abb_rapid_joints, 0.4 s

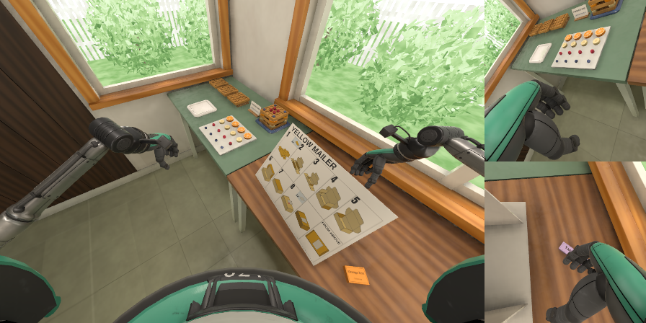R joints 10 70 -13 93 78 -71 21, 416 -419 962, -36 30 -88, 90 -13 -41, 74, tips 15 2 125, 21 92 126, 4 91 125, -13 92 122, -28 92 108. L joints 15 53 -19 121 41 -73 29, 458 248 1010, 0 -1 -100, -99 14 0, 42, tips 15 -18 124, 21 -75 125, 4 -75 126, -12 -75 121, -28 -78 110. Torso joints 375. Base. Head 0 48. Camera 87 0 1430, 65 0 -76, 0 -100 0
T_ROB_R: MoveAbsJ [9.8,70.3,-13.2,93.3,77.9,-71.2,21.4], vmax, fine, tool0;
T_ROB_R: g_MoveTo 74.4;
T_ROB_R: Set_thumb [14.8,1.9,124.5];
T_ROB_R: Set_index [21.1,91.5,125.5];
T_ROB_R: Set_middle [3.6,91.1,125.1];
T_ROB_R: Set_ring [-12.7,91.9,121.7];
T_ROB_R: Set_little [-27.6,91.6,108.4];
T_ROB_L: MoveAbsJ [14.9,53.5,-18.6,121.0,40.6,-73.3,29.1], vmax, fine, tool0;
T_ROB_L: g_MoveTo 42.0;
T_ROB_L: Set_thumb [14.7,-18.3,124.1];
T_ROB_L: Set_index [21.1,-75.5,125.4];
T_ROB_L: Set_middle [4.1,-75.1,125.5];
T_ROB_L: Set_ring [-12.3,-75.5,121.2];
T_ROB_L: Set_little [-27.8,-77.8,109.6];
Set_torso [375.1];
Set_base [0.0,0.0,0.0];
Set_head [-0.1,48.0];

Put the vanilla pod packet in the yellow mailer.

T_ROB_R: MoveAbsJ [16.7,58.5,-24.3,85.3,43.3,-54.6,34.9], vmax, fine, tool0;
T_ROB_R: g_MoveTo 74.5;
T_ROB_R: Set_thumb [14.7,1.6,124.5];
T_ROB_R: Set_index [21.1,91.6,125.5];
T_ROB_R: Set_ring [-12.7,92.2,121.6];
T_ROB_R: Set_little [-28.0,93.3,108.2];
T_ROB_L: MoveAbsJ [14.9,53.5,-18.6,121.1,40.7,-73.5,29.2], vmax, fine, tool0;
T_ROB_L: g_MoveTo 42.3;
T_ROB_L: Set_thumb [14.8,-18.4,124.2];
T_ROB_L: Set_middle [4.1,-75.0,125.5];
T_ROB_L: Set_ring [-12.3,-76.2,121.1];
T_ROB_L: Set_little [-27.9,-77.9,109.6];
Set_head [-0.2,48.1];
